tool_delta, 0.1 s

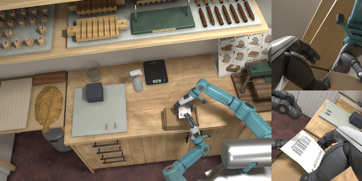R 189 1549 806, 4 97 -24, -100 3 -3, 75, tips 15 2 125, 21 92 126, 4 92 125. L 197 1501 736, -44 -12 89, 11 98 18, 51, tips 14 -13 124, 22 -80 125, 4 -79 125. Base. Camera 1676, -7 84 53, 100 8 0

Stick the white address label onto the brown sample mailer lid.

R500500500500500500518t500490500i500510500m500510500 L500500500500500500501t501501501i500500500m500501500 B500500500
